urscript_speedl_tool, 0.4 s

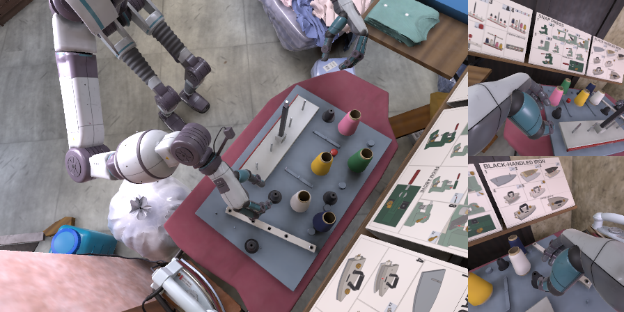R 14 846 192, 64 76 9, 14 0 -99, 38, tips 22 29 153, 33 87 154, 9 87 154. L 250 796 595, -41 66 -63, -84 0 55, 38, tips 21 -29 153, 33 -87 155, 9 -87 154. Base. Camera 1736, -7 94 34, 100 8 0

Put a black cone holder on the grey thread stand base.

speedl(in_tool([-0.005, -0.007, 0.106, 0.00, 0.00, 0.00]), a=5) # right
rq_move(173) # right
set_thumb([0.000, 0.000, 0.000]) # right
set_index([0.000, 0.000, 0.000]) # right
set_middle([0.000, 0.000, 0.000]) # right
speedl(in_tool([0.000, 0.000, 0.000, 0.00, 0.00, 0.00]), a=5) # left
rq_move(173) # left
set_thumb([0.000, 0.000, 0.000]) # left
set_index([0.000, 0.000, 0.000]) # left
set_middle([0.000, 0.000, 0.000]) # left
set_base([0.000, 0.000, 0.000])
